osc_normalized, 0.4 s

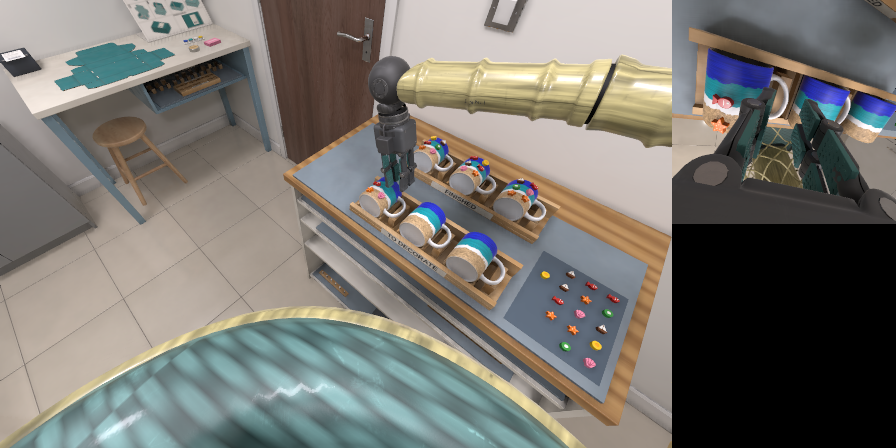R 636 165 953, -6 -31 -95, -20 -93 31, 30. Base. Camera 114 38 1438, 52 31 -80, 52 -86 0

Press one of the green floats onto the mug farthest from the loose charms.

[-0.165, -0.582, -0.005, 0.126, -0.029, -0.005, 0.46, 0.000, 0.000, 0.000]
